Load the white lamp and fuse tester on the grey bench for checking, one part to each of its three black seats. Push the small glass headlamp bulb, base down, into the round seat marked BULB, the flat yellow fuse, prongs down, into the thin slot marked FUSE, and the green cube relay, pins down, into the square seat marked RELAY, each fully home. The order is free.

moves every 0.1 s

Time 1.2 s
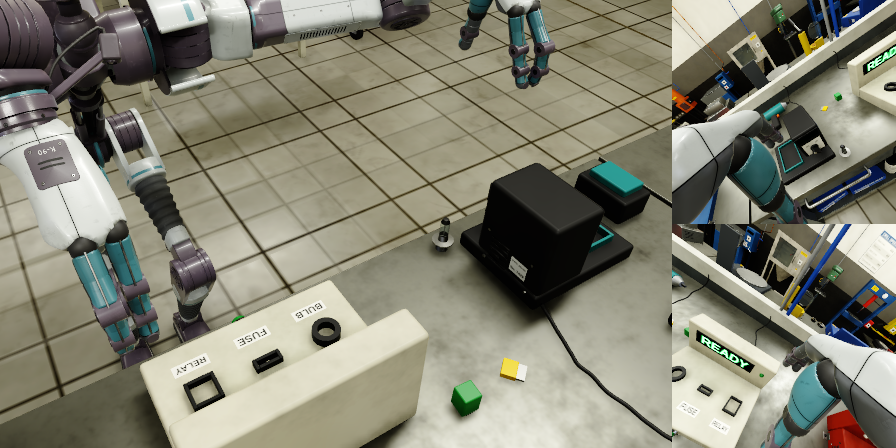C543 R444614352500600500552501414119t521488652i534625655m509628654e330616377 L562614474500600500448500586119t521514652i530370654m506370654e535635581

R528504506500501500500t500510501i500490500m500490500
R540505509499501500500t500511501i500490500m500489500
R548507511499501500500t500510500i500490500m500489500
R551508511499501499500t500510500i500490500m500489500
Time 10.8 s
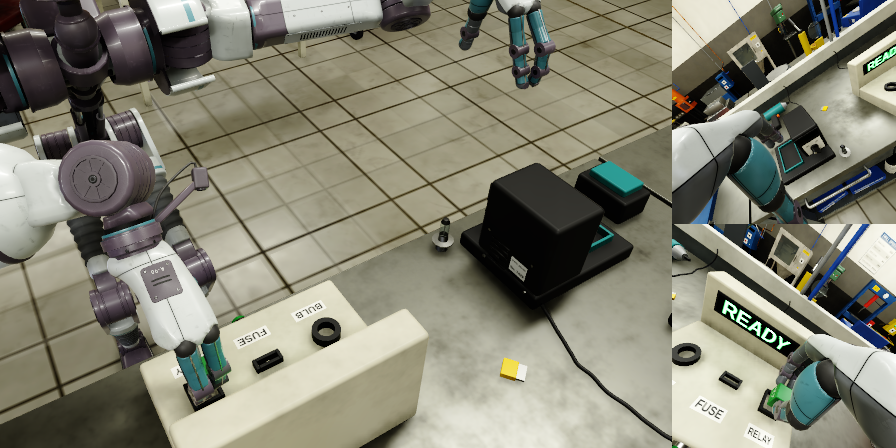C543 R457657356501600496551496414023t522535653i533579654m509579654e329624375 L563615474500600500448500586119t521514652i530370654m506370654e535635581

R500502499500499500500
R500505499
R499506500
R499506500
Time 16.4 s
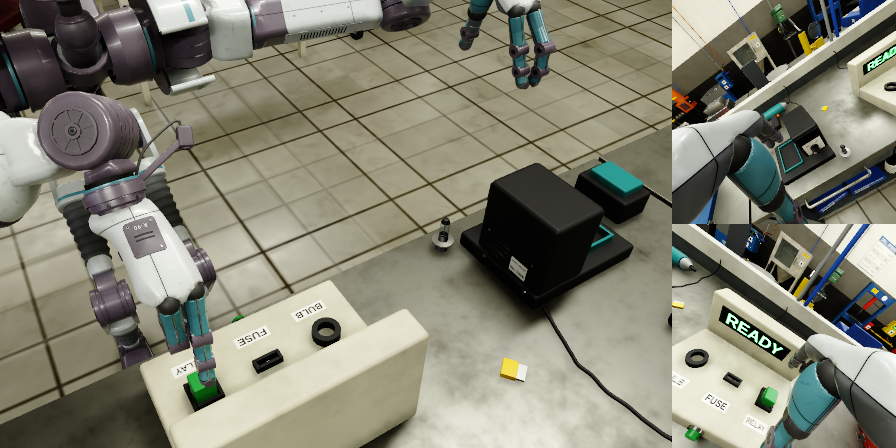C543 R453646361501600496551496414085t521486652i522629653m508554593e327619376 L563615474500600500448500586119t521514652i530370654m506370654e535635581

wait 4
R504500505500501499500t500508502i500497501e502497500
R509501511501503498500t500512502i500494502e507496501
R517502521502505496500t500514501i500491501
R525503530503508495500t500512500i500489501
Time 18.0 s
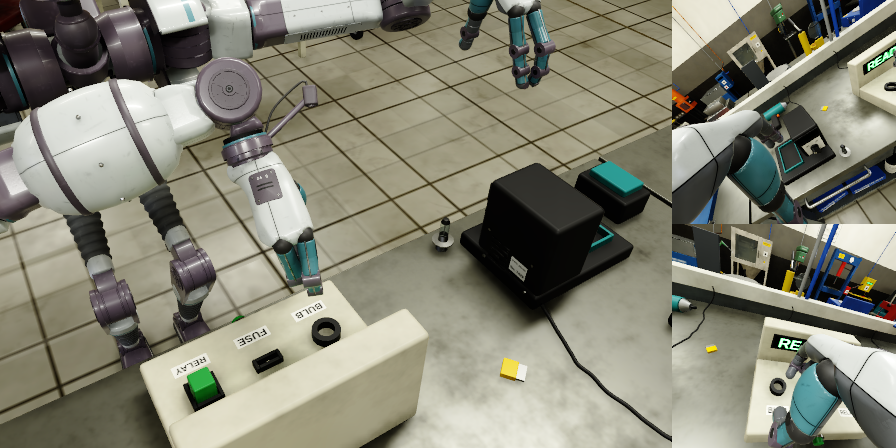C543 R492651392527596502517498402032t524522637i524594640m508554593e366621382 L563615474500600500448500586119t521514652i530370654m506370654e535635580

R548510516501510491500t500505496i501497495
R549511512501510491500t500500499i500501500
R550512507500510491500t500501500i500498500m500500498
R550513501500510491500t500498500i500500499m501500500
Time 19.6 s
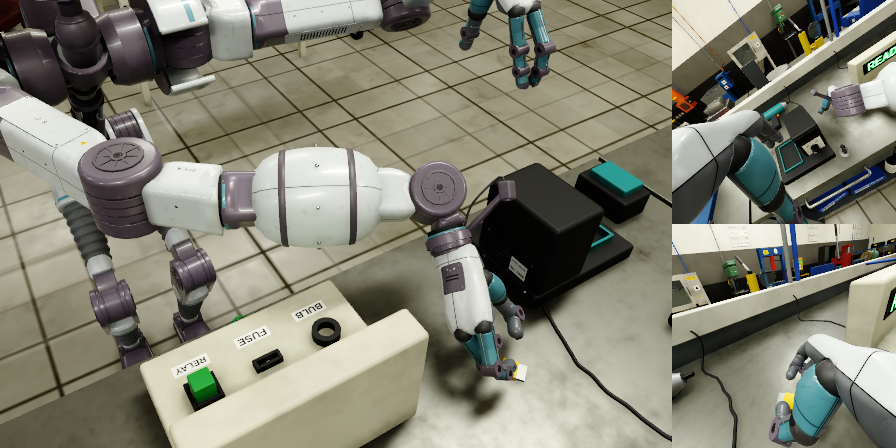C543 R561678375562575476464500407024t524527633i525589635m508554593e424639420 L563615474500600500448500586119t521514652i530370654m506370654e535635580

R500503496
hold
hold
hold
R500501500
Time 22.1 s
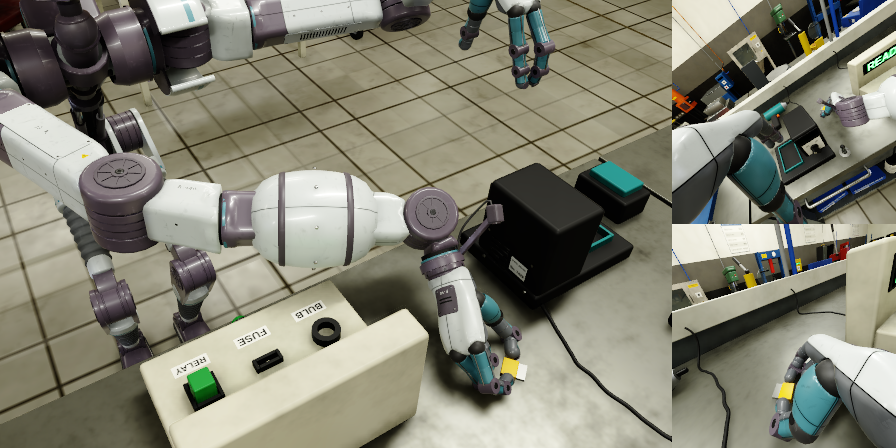C543 R562687374566570474463500407015t525532633i526581635m508554593e422644419 L562615474500600500448500586119t521514652i530370654m506370654e535635580

Rt499502500i500495500
Rt499503500i500495500
Rt499500500i499500500
Rt499502499i500499499m500500498
R500502499m500499496
Rt499504499i501496499
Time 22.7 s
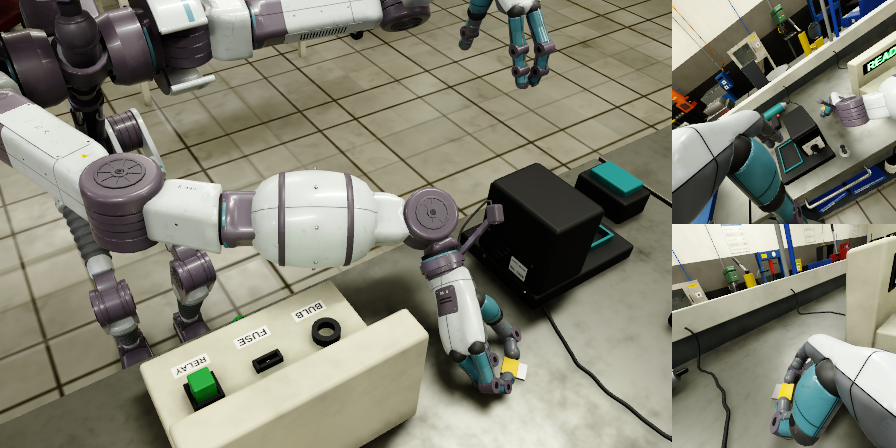C543 R562687374566570474463500407013t525534633i526579635m508554591e422644419 L562615474500600500448500586119t521514652i530370654m506370654e535635580

R500500499m500500496
R500498500m500500496
R500494500m500500496
R500489500t500502499i500497499m500500496
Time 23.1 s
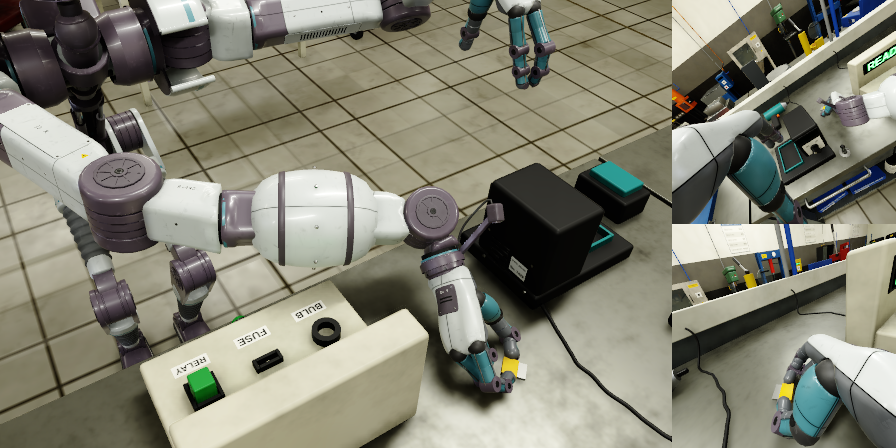C543 R562686374566570474463500407012t524534633i526579635m509554586e422644419 L563615474500600500448500586119t521514652i530370654m506370654e535635580

R500485500t500501499i500498499m500501497
R500484500m500501499
R500488500m500500501
Rt500501500
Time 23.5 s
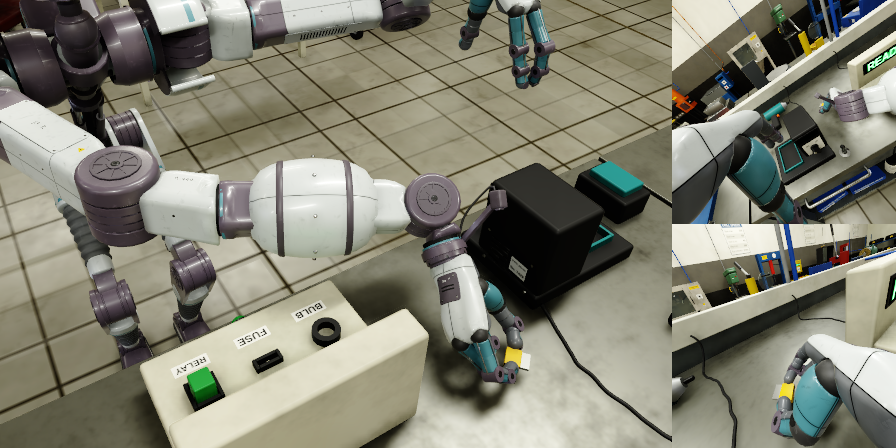C543 R562680374566570473463499407012t524535633i526579636m508555584e422640418 L562614474500600500448500586119t521514652i530370654m506370654e535635580

hold
hold
R498496503501501499500
R494491506502503499500
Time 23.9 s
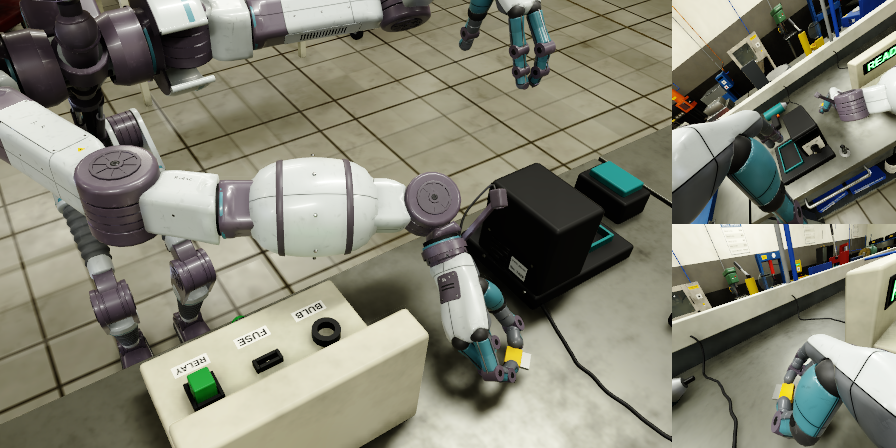C543 R561679374566570474463500407012t524534633i526579635m508554584e422640418 L563615474500600500448500586119t521514652i530370654m506370654e535635580

R491486509505506497500
R489485511508509495500
R487485511510511494500e498487497
R487486511511513494500e497485499
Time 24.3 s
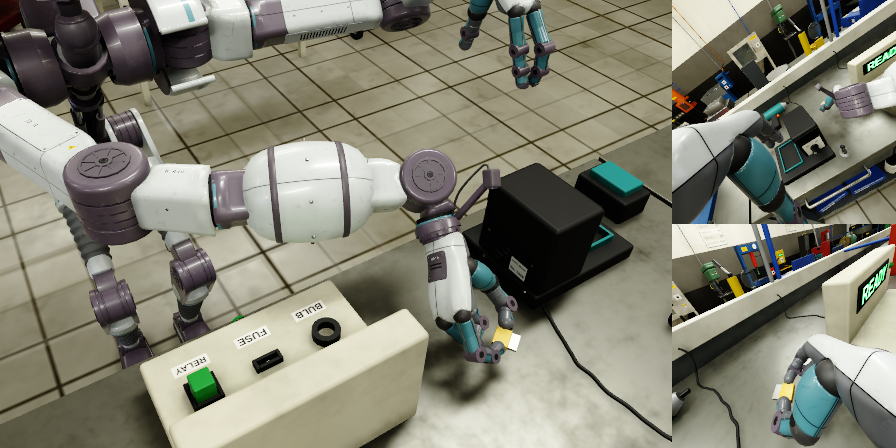C543 R557673378568568473452512413012t524534633i526579635m508554584e420636416 L563615474500600500448500586119t521514652i530370654m506370654e535635581

R486485510512513495500i500497499
R485487510512514495500t501502499i501496499
R483487508512514495500t501503499i501495498m500501499e498484498
R483487509512514495500m500501498e495484497
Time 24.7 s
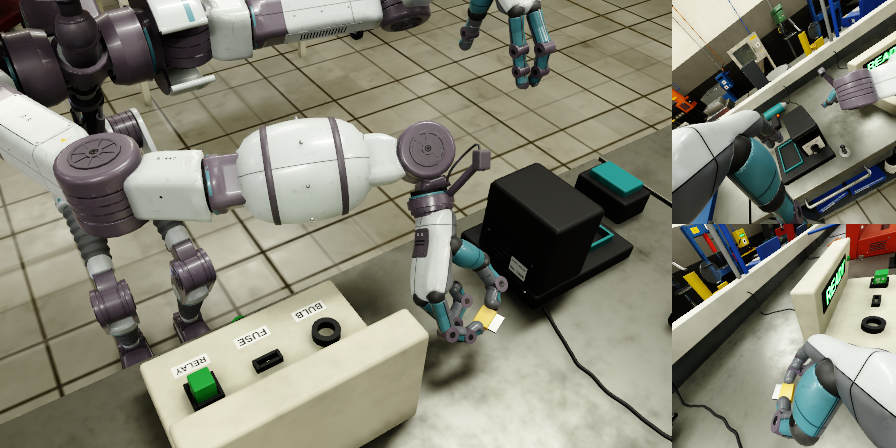C543 R550667382568567470438531428012t525534633i526579635m508554584e419632415 L563615474500600500448500586119t521514652i530370654m506370654e535635581

R482486509512514495500m500501497e494486496
R481487509512514495500e493484495
R481487508512514495500e493481495
R480488507512515495500e492480495
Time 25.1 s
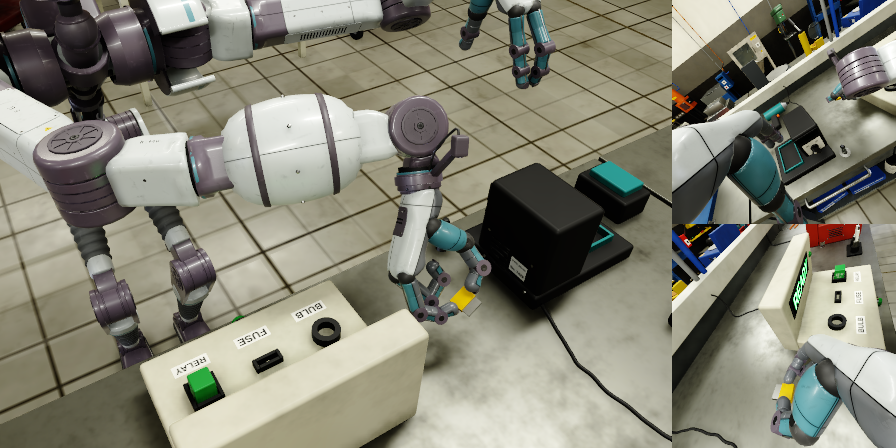C543 R542662386567567467428547448012t525534634i526579635m509555581e415625412 L563615474500600500448500586119t521514652i530370654m506370654e535635581

R480488507512515495500e490483494
R479489506512514495500e488481492
R479489505512514495500e486482491
R479490505511515495500e486482492 Le500502500
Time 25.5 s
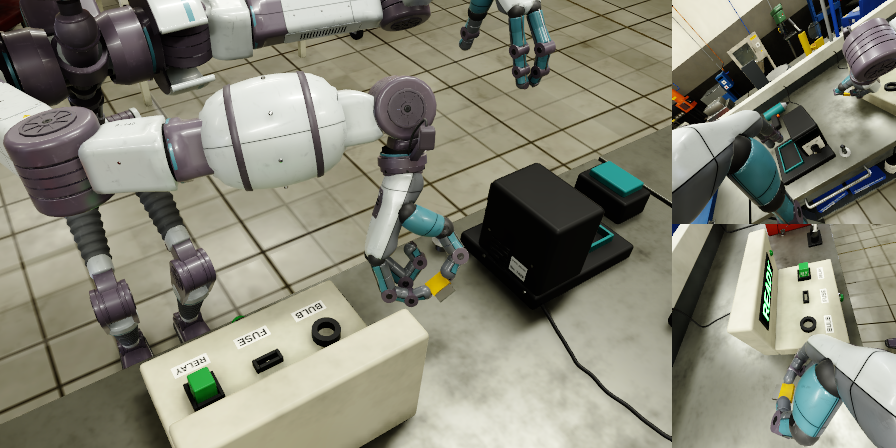C543 R533657389565566464424560473012t525534634i526579635m509555581e410617409 L563615474500600500448500586119t521514652i530370654m506370654e535635581

R479490504511515495500e486483492
R479489503511514495500e482480491
R478491502511514494500e482488488
R479491502511515494500
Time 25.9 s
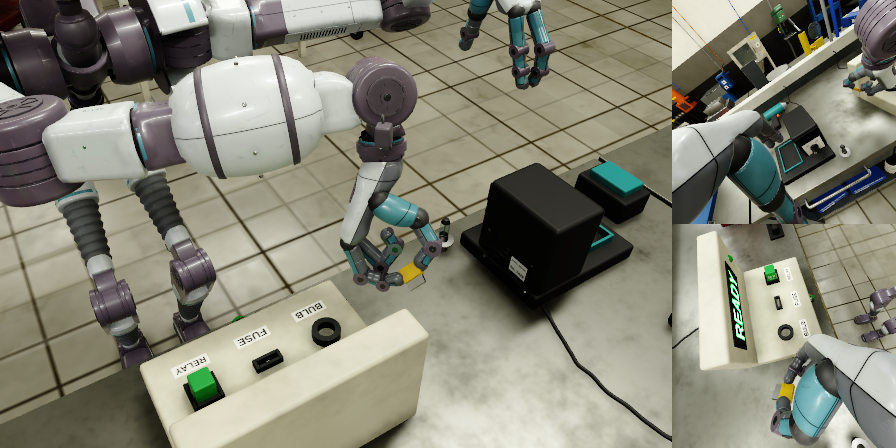C543 R524653390563566460427569499012t525534634i526579635m509555581e403610404 L563615474500600500448500586119t521514652i530370654m506370654e535635580

R479493501512515494500
R480494501511515494500
R480494500510515494500
R480494499510515494500
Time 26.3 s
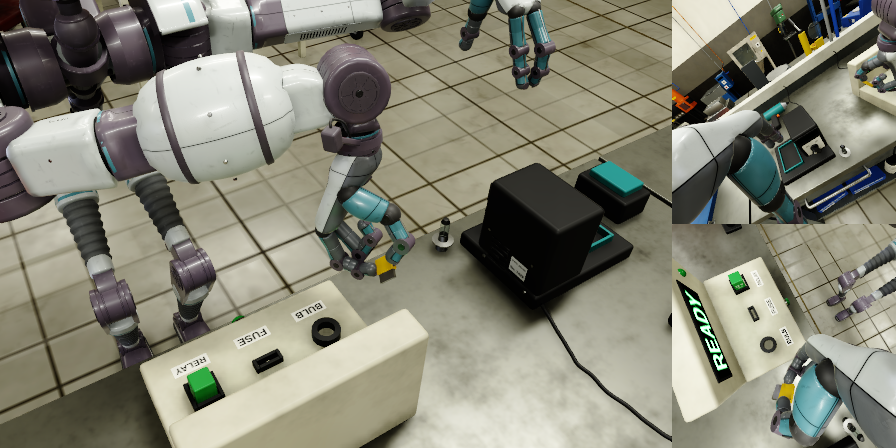C543 R515650390560567456437573525012t525534634i526579635m509555581e395612398 L563615474500600500448500586119t521514652i530370654m506370654e535635580

R479495498510515493500
R480495498510515493500
R481496497510514493500
R481497496510514493500
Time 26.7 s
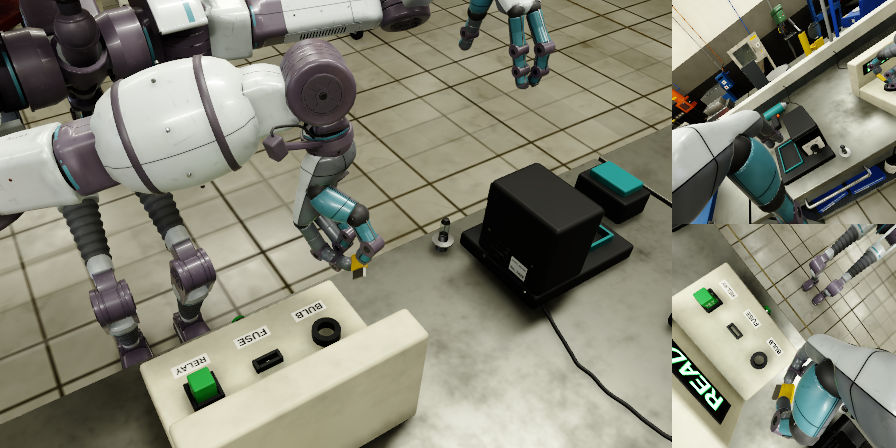C543 R506648390556567452453574548012t525534634i526579635m509555581e386614392 L562615474500600500448500586119t521514652i530370654m506370654e535635580

R482498495510515492500
R482498495509515492500
R482498495509515492500
R483499494509514492500
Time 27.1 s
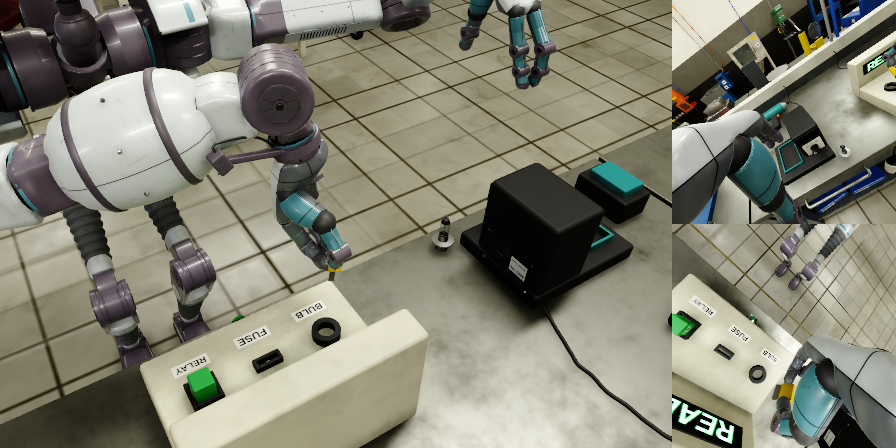C543 R498647387553567448474571566012t525534634i526579635m509555581e375618386 L563615474500600500448500586119t521514652i530370654m506370654e535635580

R484500493509514492500
R485501493508514492500e478518489
R485501493508514491500 Le500498501
R485502492509515491500
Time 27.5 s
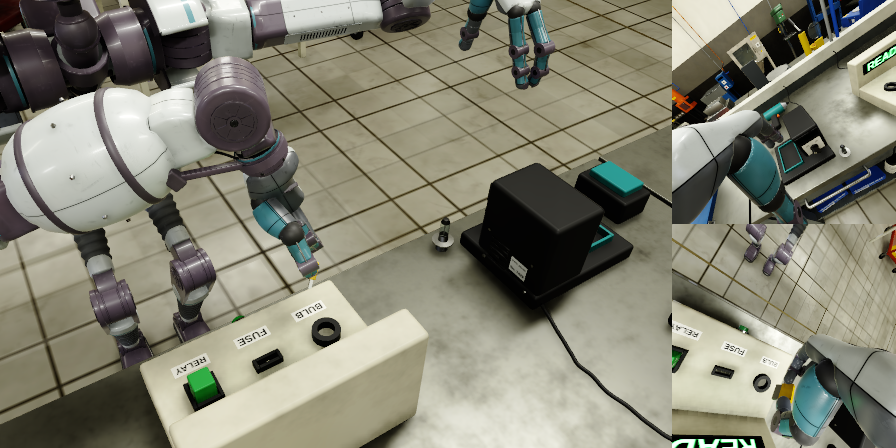C543 R491647385550567445498564577012t525534634i526579635m509555581e365625381 L563615474500600500448500586119t521514652i530370654m506370654e535635580

R486500491508515491500
R487504491508514491500
R488504491508513491500
R489505490508514491500
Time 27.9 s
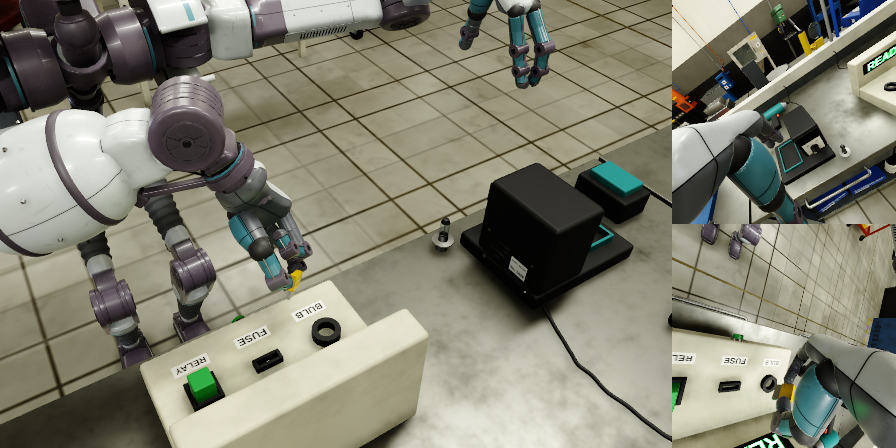C543 R485648381546568443524553582012t525534634i526579635m509555581e355631377 L563615474500600500448500586119t521514652i530370654m506370654e535635581

R490505489508514490500
R490505490508514490500
R490506490508514490500
R492507490508513490500
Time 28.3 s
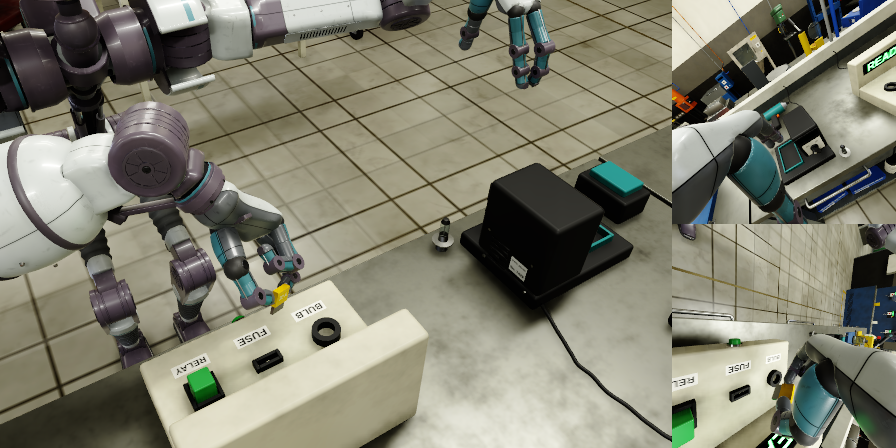C543 R481650376543568441548538579012t525534634i526579635m509555581e345638375 L562615474500600500448500586119t521514652i530370654m506370654e535635581

R493508490507513490500
R493508490507514490500i500496499
R494508491508514490500
R496509491508513489500
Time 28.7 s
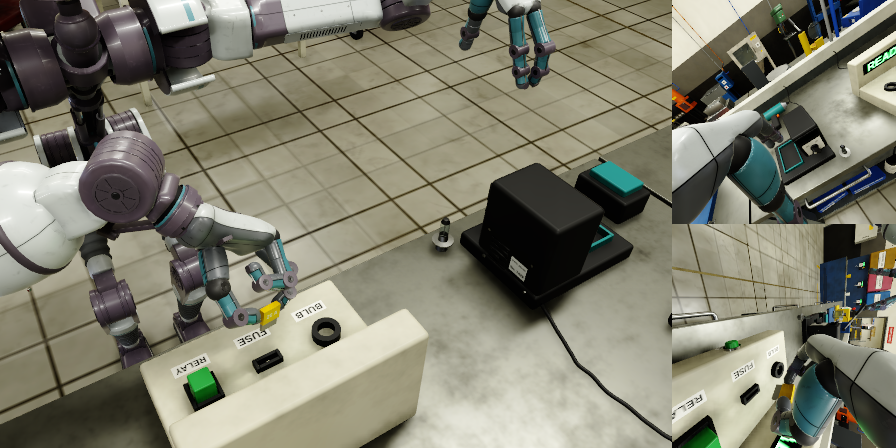C543 R478654372540569440568521570012t525534634i526579636m509555581e337645375 L562615474500600500448500586119t521514652i530370654m506370654e535635581

R497509491508513489500
R497510491508513490500
R498512492508511491500
R499513493507509492500e488514501
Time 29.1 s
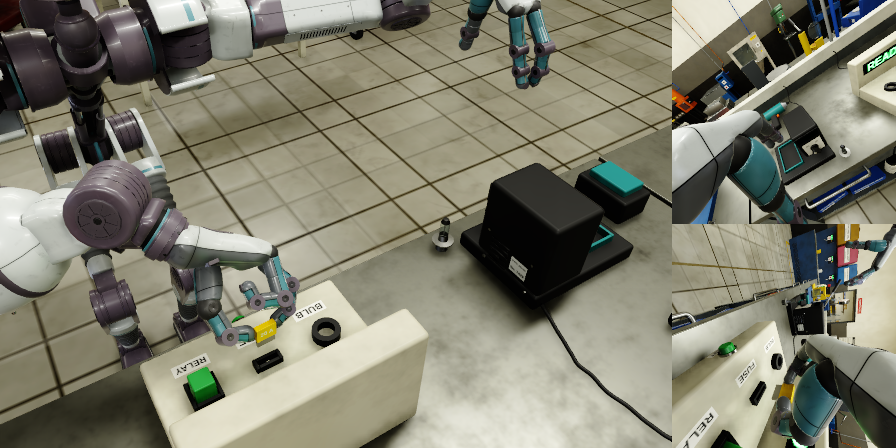C543 R477658369539571441582502557012t525534634i526579636m509555581e331653375 L563615474500600500448500586119t521514652i530370654m506370654e535635581

R500511494504506495500e492510501
R500508496501503497500
R501504498t500502499i500497499m500500501
R500502499500501500500m500499502
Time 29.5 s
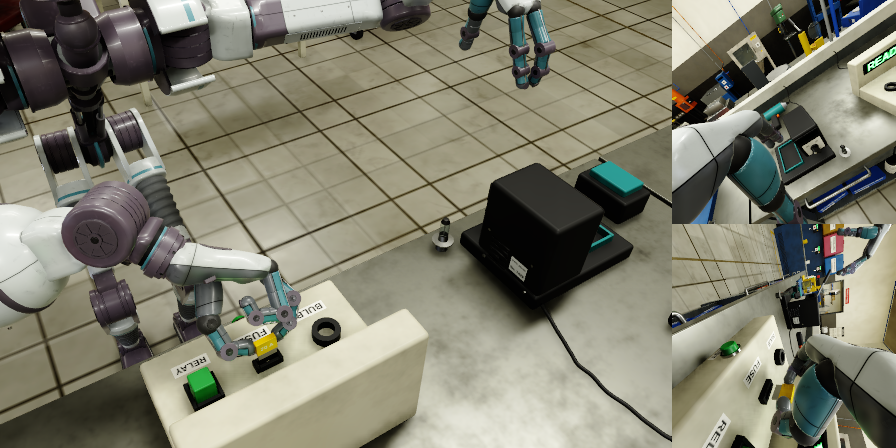C543 R477662367540571442585495552012t525534634i526579636m509555581e328657376 L563615474500600500448500586119t521514652i530370654m506370654e535635581

R500500500m500499503
R500500501500500500500
hold
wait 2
R500499500
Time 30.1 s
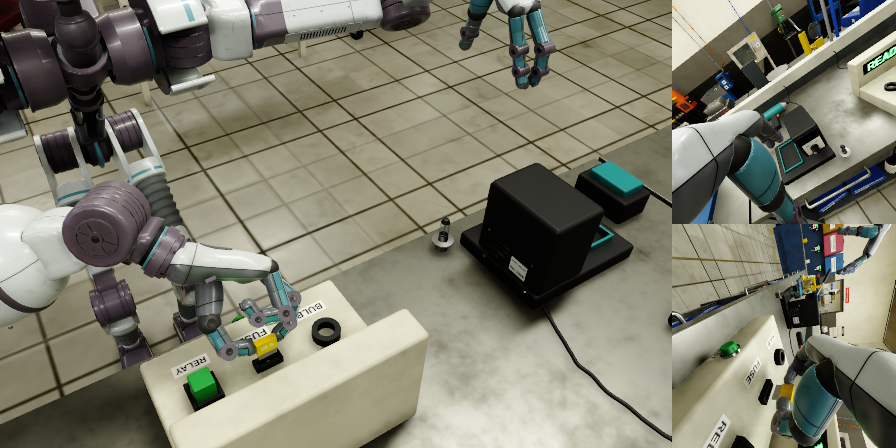C543 R477662367539571442585495552012t525534634i526579636m508554584e329657376 L563615474500600500448500586119t521514652i530370654m506370654e535635581

hold
hold
hold
R500503500500499502500
R500506500500498504500
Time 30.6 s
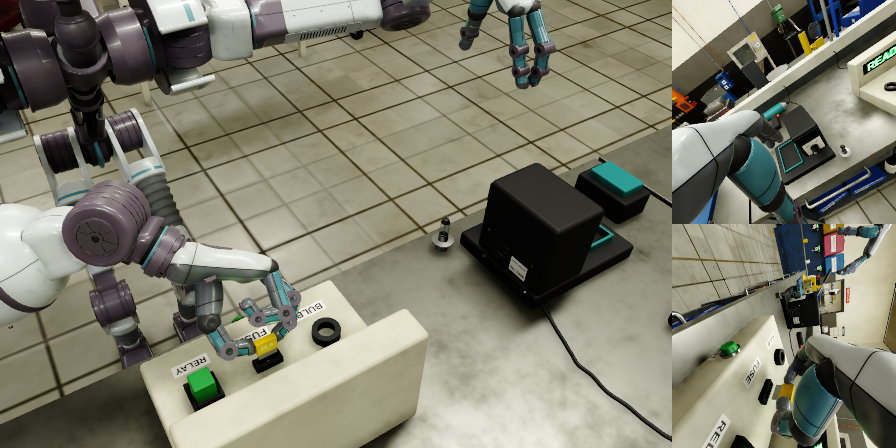C543 R477662367539571442585496552012t525534634i526579636m508554584e329657376 L562615474500600500448500586119t521514652i530370654m506370654e535635581

R500506500500499504500
R501505500
hold
R500502500
